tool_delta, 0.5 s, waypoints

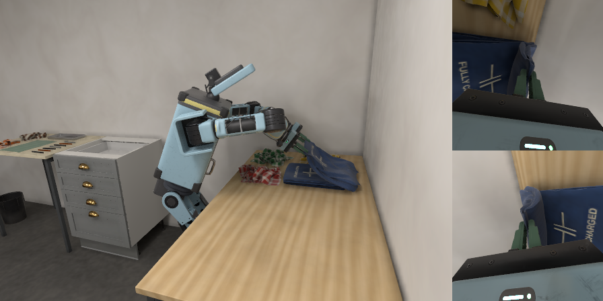R 387 445 1390, 77 57 -27, -54 82 18, 6. L 454 444 1587, 78 57 -26, 54 -82 -19, 7. Base. Camera 1448, -1 29 96, 100 5 0

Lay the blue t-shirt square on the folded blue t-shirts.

R498597487481500500497 L501403486519500500498
